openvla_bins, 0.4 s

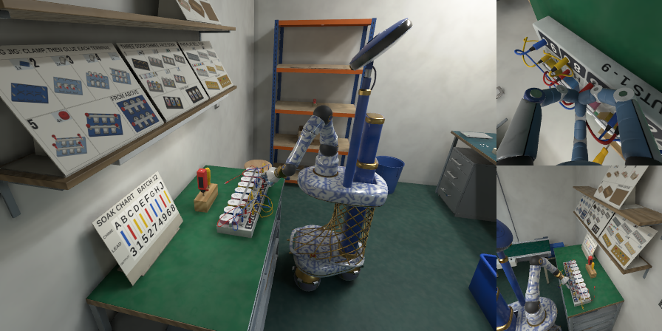R 99 77 1593, -46 23 86, -56 67 -48, 1, tips 0 -8 133, 6 4 129, -7 7 134. Base. Camera 837, 0 -90 -43

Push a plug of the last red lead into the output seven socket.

130 129 127 110 133 115 0 128 128 127 128 128 127 128 127 127 128 128 128
